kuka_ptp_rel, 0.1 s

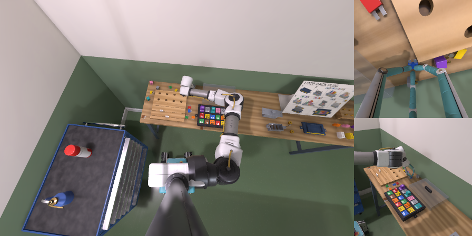R joints 82 24 -109 84 60 -69 40, 718 -136 18, 33 -18 -93, 83 53 19, 7, tips 0 -11 200, 9 5 200, -8 4 199. Torso joints 439. Base. Camera 39 -6 1082, 36 0 -93, -1 -100 0

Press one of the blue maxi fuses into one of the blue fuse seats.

GRIP(8.0)
SET_index({index_x -1.7, index_y 0.2, index_z -1.0})
